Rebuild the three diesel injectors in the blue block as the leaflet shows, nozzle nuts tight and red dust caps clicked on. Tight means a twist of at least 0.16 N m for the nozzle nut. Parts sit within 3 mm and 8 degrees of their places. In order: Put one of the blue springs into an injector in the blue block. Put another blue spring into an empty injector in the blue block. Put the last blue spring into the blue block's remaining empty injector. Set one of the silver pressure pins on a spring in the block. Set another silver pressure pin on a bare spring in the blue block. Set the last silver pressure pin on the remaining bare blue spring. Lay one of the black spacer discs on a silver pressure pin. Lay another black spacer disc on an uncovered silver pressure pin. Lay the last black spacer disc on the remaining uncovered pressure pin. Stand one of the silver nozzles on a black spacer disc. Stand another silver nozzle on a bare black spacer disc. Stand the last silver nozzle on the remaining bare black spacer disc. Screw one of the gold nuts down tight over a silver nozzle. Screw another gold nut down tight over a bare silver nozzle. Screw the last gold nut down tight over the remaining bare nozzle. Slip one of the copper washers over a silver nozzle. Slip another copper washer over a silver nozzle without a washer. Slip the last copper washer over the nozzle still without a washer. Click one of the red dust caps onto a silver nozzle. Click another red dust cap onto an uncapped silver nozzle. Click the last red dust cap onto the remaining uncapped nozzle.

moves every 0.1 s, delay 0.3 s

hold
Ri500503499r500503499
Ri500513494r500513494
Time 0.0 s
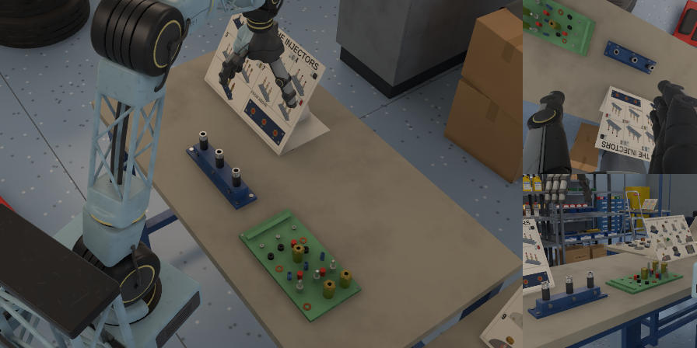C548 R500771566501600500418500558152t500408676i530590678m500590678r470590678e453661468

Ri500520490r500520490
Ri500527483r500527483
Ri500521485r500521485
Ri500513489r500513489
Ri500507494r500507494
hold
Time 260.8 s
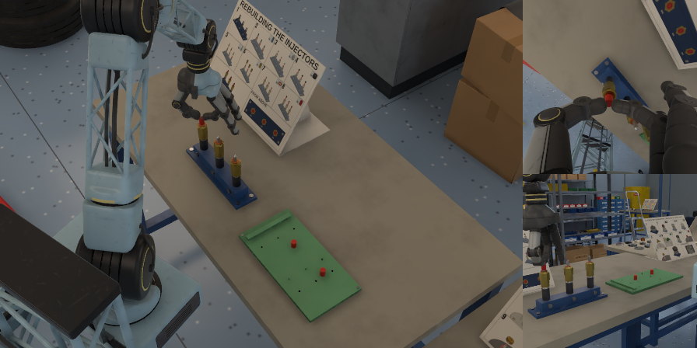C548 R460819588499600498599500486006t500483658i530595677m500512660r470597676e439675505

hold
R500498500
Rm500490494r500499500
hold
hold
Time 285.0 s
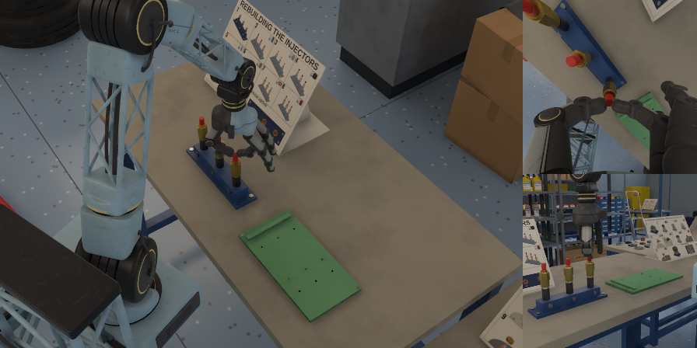C548 R485819553500600499599500490006t500483658i530594676m500513660r470595676e444666486

hold
hold
hold
R500500500
hold
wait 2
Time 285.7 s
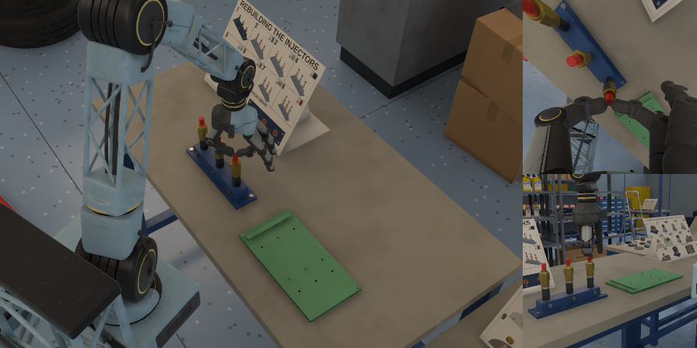C548 R485819553500600499599500490005t500484658i530594676m500512661r470595676e444665486

R500499500500499500500t500504497m500493496
R500498500499498500500t500501500m500499500
Rt500499500m500501500
R500498500500498500500
Rt500498500m500502500
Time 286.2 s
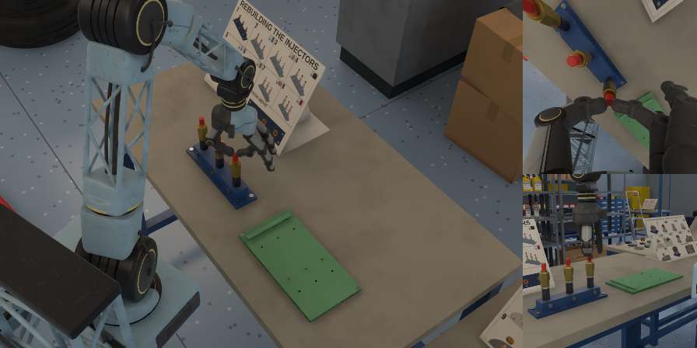C548 R485819553500600499600500491005t500484658i530594676m500512661r470595676e444665486

R500497499500498500500m500502500
R501487498t500495499m500505500
R503477494500500500500t500493499i500514493m500508499r500513493
R511471483500501501500t500491500i500520489m500510499r500520489
R520469471500502501500t500493500i500520488r500520488
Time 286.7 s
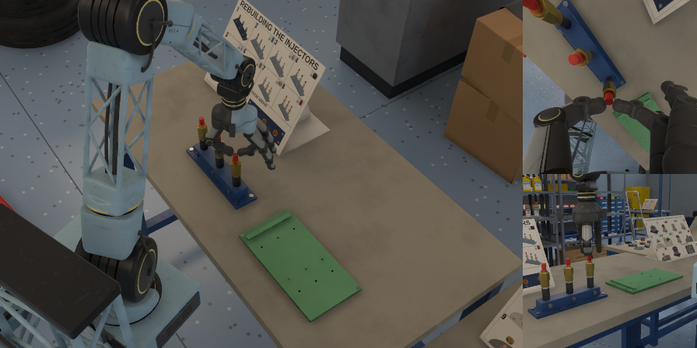C548 R485818553500600499600500494009t500482659i530594676m500515661r470595676e444665486

R526469465i500515489r500516489
R525471463500501500500i500511491m500502500r500511492
R524473466499501500500t500499500r500507494
R522475469499502500500i500504497
R518480475i500502498r500502498
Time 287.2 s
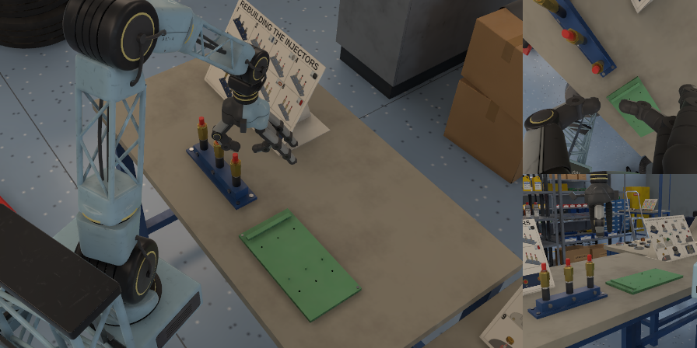C548 R494802541500600500600500492029t500473658i530618662m500525660r470619662e443660471

R512486482i500501499r500503497
R507492490
R504496495r500505496
R502498498
Rr500504497
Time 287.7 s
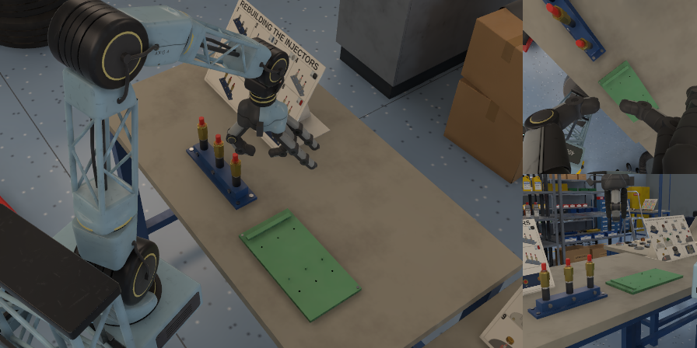C548 R503792528500600500600500490030t500472658i530624657m500526660r470621660e440657457

Rr500501499
hold
hold
hold
Rr500502498
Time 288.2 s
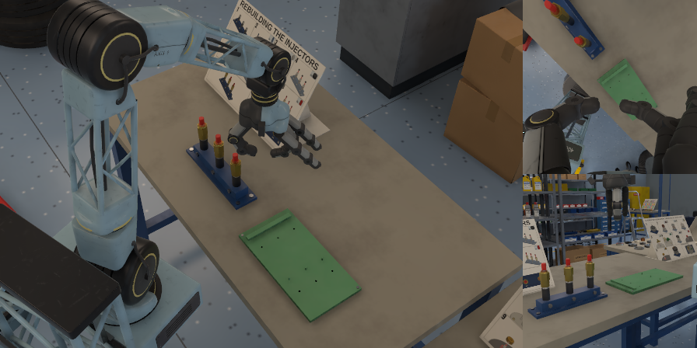C548 R503791527500600499600500490030t500472658i530624657m500526660r470624657e440657456

hold
hold
Rr500503497
hold
hold
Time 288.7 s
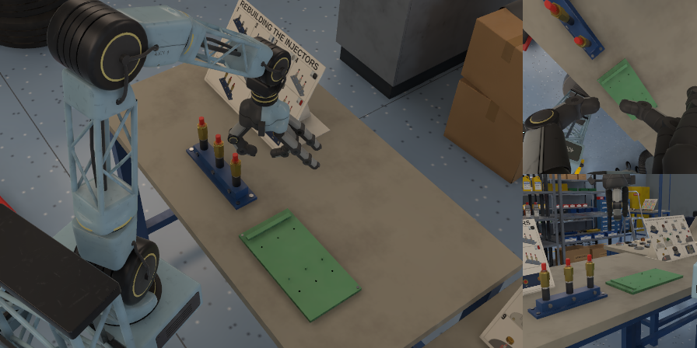C548 R503791527500600499600500490030t500472658i530624657m500526660r470623659e440657456

hold
hold
hold
hold
hold
